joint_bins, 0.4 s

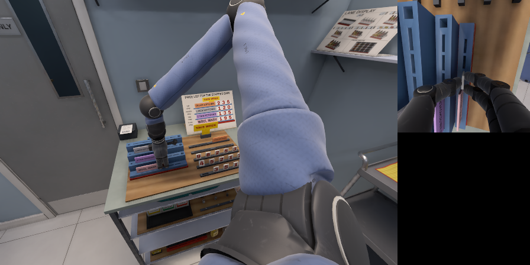R joints -42 134 21 127 -50 -3 9, 628 -416 930, 16 -11 -98, -81 55 -19, 0, tips 0 -14 176, 15 9 177, -15 9 178. Torso joints 681. Base. Head -51 33. Camera 111 -77 1516, 52 -65 -55, -78 -62 0

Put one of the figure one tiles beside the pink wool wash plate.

128 128 128 129 128 127 128 12 128 120 130 128 136 131 128 136 130 128 128 128 128 128 128
